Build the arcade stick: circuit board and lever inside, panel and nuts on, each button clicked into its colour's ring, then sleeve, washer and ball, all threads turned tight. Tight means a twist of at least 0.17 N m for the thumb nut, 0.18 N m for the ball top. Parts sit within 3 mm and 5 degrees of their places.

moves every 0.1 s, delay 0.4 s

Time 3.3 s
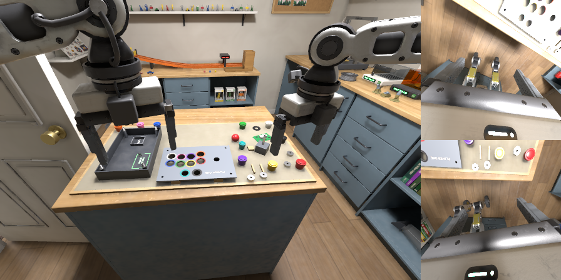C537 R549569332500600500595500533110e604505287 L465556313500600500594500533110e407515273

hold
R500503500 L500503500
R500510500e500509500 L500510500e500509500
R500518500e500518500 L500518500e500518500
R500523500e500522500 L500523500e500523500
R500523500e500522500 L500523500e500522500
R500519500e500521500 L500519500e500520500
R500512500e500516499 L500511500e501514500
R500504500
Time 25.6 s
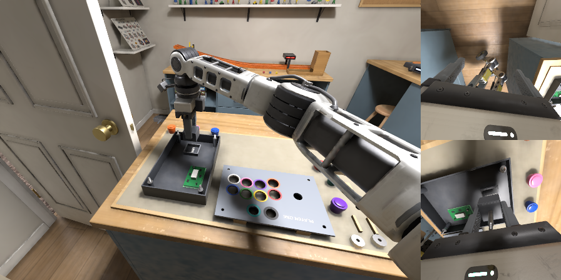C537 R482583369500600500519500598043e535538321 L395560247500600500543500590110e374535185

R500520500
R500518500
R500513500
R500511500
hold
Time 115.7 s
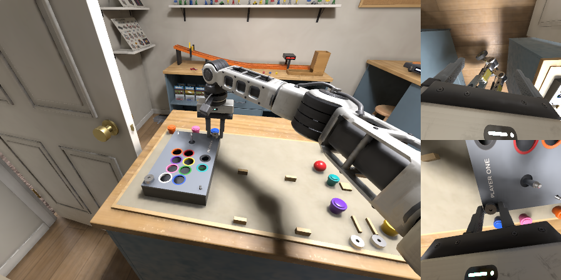C537 R502592376500600500400500502032e550542322 L395561247500600500543500590110e374536185

R500500500500504500492
R500500500500525500500
R500500500500548500500
R500500500500558500500e501500499
R500500500500560500500
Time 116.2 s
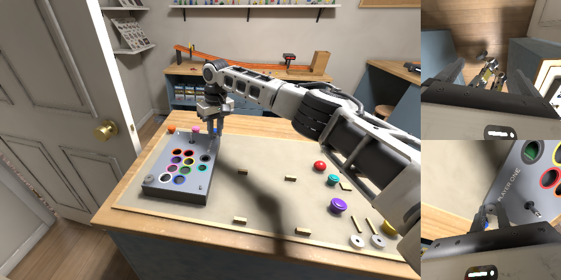C537 R502591376500600500413500450023e550542322 L395561247500600500543500590110e374536185

R500500500500560500500
R500500500500560500500
R500500500500560500500
R500500500500560500500e500500500
R500500500500560500500
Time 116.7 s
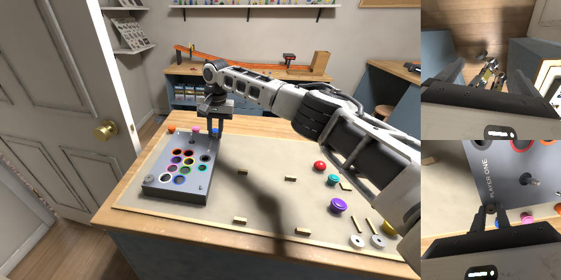C537 R502592376500600500404500529023e550542322 L395561247500600500543500590110e374536185

R500500500500560500500
R499500500501560500500
R499500500501560500500
R500500500500560500500e499501500
R500500500500560500500
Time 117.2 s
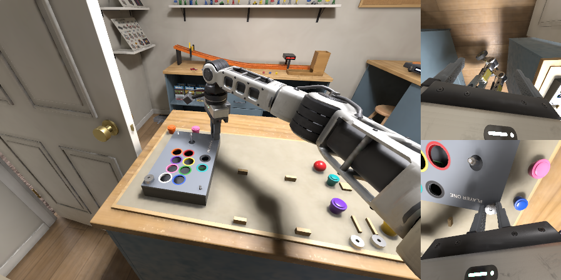C537 R502592376500600500485500599023e549544322 L395561247500600500543500590110e374536185

R500500500500560500500
R500500500500560501500
R500500500500560501500e501501500
R500500500500560500500
R500500500500560500500
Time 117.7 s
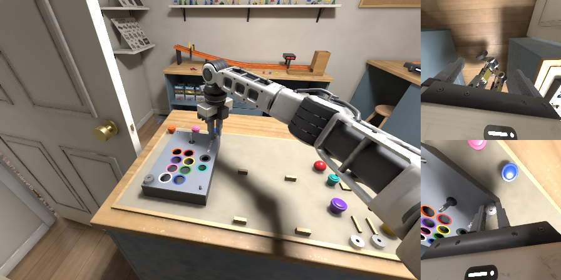C537 R502592376500600500582500557022e549545322 L395561247500600500543500590110e374536185

R500500500500560500500
R499500500501560500500
R499500500501560500500
R499500500500560500500e499502499
R499500500500560501500
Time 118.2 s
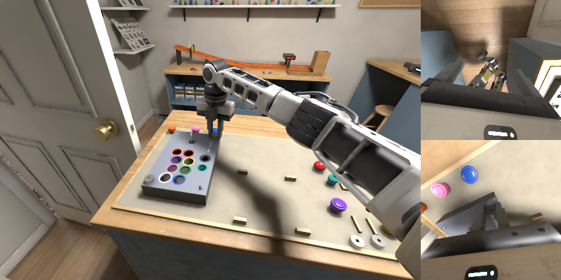C537 R502592376500600500587500450022e548547322 L395561247500600500543500590110e374536185

R499500500501560501504
R499500500501556500500
R499500500501535500500
R499500500500513500500
hold
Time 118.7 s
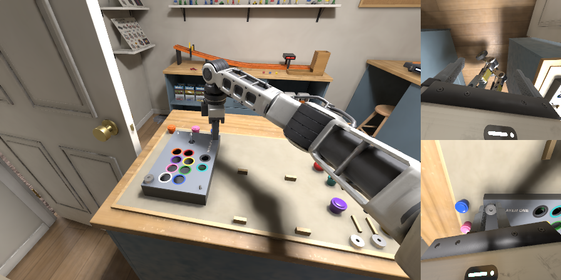C537 R502591376500600500493500400022e547548322 L395561247500600500543500590110e374536185

hold
hold
hold
R499500500500499500510
hold
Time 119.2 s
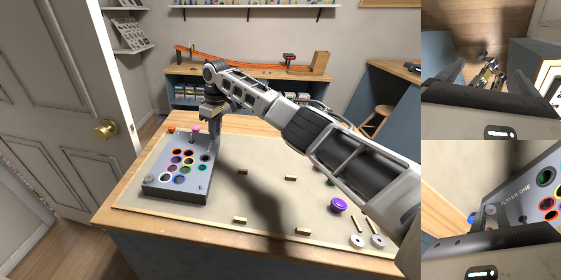C537 R502591376500600500442500419022e547550321 L395561247500600500543500590110e374536185

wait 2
R501500500500487500500
R501500500500463500500e504495501
R500500501500446500500
R500500501500441500500
R500501500500440500500
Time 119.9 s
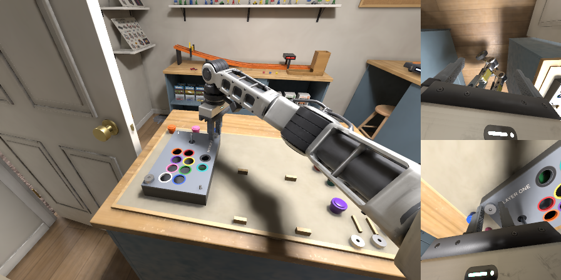C537 R502591376500600500443500418032e546550321 L395561247500600500543500590110e374536185

R500500500500440500500
R500500500499440500500e502494500
R500500500499440500500
R501499500500440500500
R500500500500440500500
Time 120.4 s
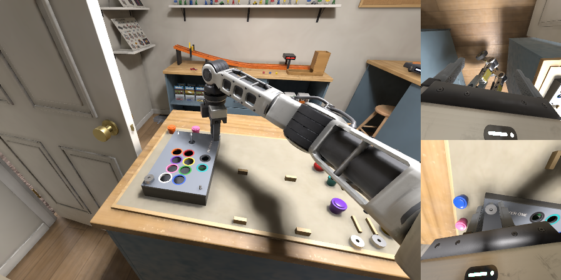C537 R502592376500600500519500402032e548548322 L395561247500600500543500590110e374536185

R500500500500440500500
R500500500500440500500
R500500500500440500500e502494501
R500500500500440499500
R501500500500440499500
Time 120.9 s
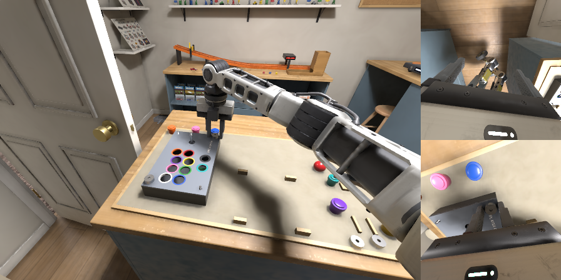C537 R502592376500600500599500486032e549547322 L395561247500600500543500590110e374536185

R500500500500440500500
R500500500500440500500
R500500500500440500500
R500500500499440500500e499495501
R500500500499440500500
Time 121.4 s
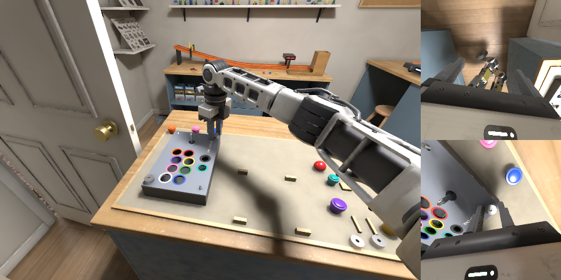C537 R502592376500600500555500583032e549545322 L395561247500600500543500590110e374536185

R499499500500453500484
R500500500501477500500
hold
R500500500
R500500500500513500500
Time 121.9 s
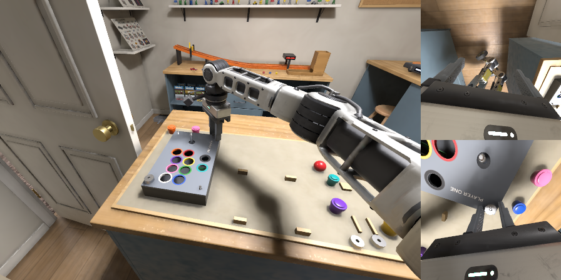C537 R502592376500600499449500586032e549543322 L395561247500600500543500590110e374536185

R500500500500536500490
R500500500500553500500
R500500500500558500500e500500500
R500500500500558500500
R500500500500558500500
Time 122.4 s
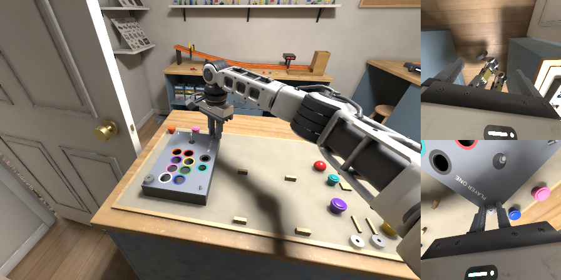C537 R502592376500600500438500578024e550543322 L395561247500600500543500590110e374536185

R500500500500558500500
R500500500500558500500
R500500500500558500500e500500500
R500500500500558500500
R500500500501558500500
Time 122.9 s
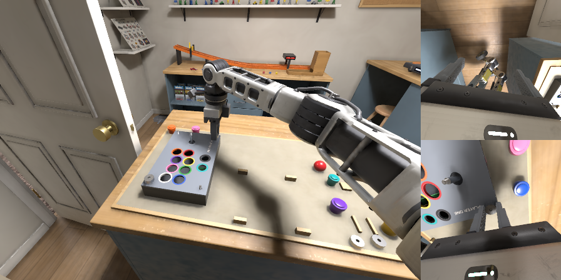C537 R502592376500600500526500597024e549544322 L395561247500600500543500590110e374536185

R500500500501558500500
R500500500500545500500
R500500500500522500500
R500500500500507500500
hold
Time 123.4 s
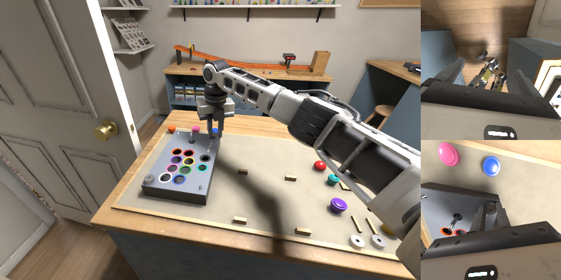C537 R502592376500600500598500522024e549546322 L395561247500600500543500590110e374536185

hold
R500500500500523500500
R500500500500541500500
R500500500500530500500e500499500
R500500500500511500500
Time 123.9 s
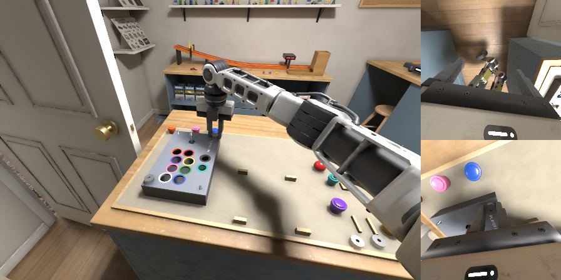C537 R502592376500600500596500472024e549547322 L395561247500600500543500590110e374536185

hold
hold
R500500500500522500504
R500500500500540500500
R500500500500531500500
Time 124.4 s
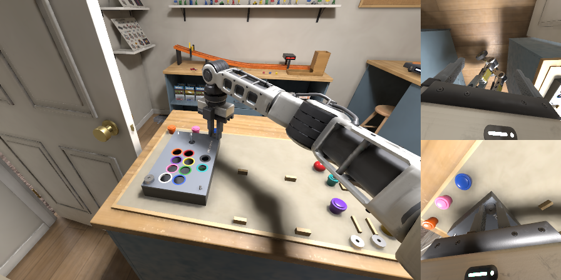C537 R502592376500600500578500437022e548547322 L395561247500600500543500590110e374536185

R500500500500512500490
R500500500500503500490
R500500500500501500490
hold
hold
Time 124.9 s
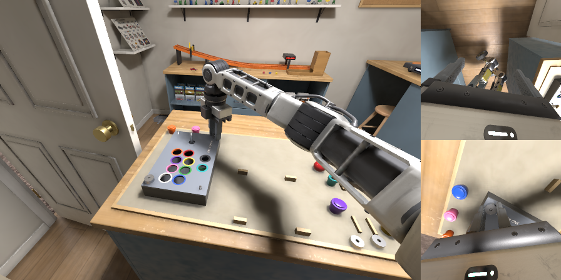C537 R502592376500600500552500415024e548548322 L395561247500600500543500590110e374536185

hold
R500500500500501500510
hold
hold
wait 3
R500490499500498500500
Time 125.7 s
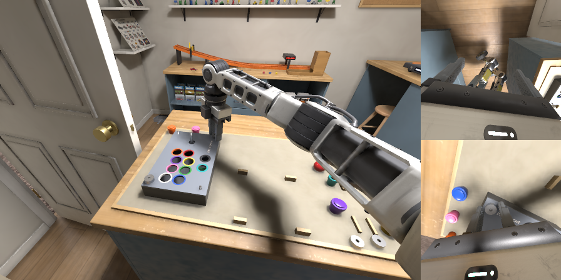C537 R502592376500600500547500412033e548548322 L395561247500600500543500590110e374536185

R503481496500495500504
R513480484500481500500
R524486471500465500500e544502497
R530493464500457500500e554499493
R531498461499454500500e553498489
R532501460499452500500e550501485
R532501460499452500500e545500483
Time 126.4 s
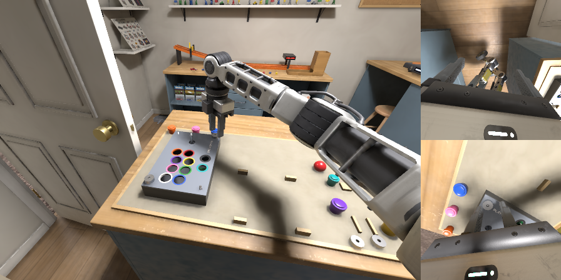C537 R504586373500600500559500419037e553547322 L395561247500600500543500590110e375536185

R532501461499452499500
R532501461499452499500
R532501460499452500500
R532500460499453500500
R532500460499453499500
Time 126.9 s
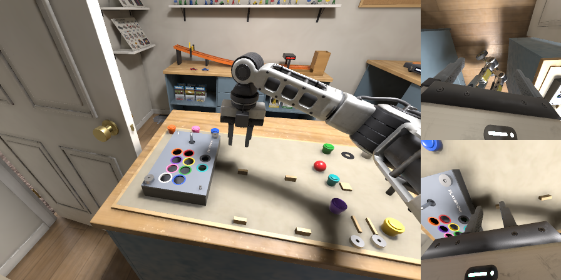C537 R521584353499600501600501491037e580547315 L395561247500600500543500590110e374536185

R531500461499452499500
R531501461499452500500
R532501461499453500500
R530503463499456500500
R525506468499461500500
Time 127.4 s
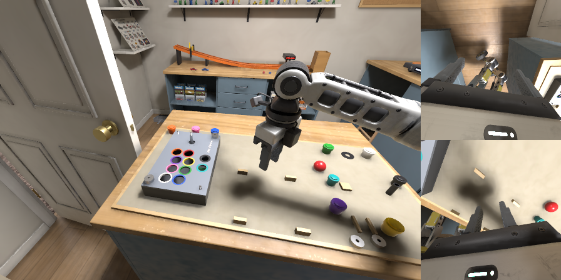C537 R538584332500600501570499571037e601545301 L395561247500600500543500590110e374536185

R516511480500475500500
R507513491500489500500
R501509498
hold
hold
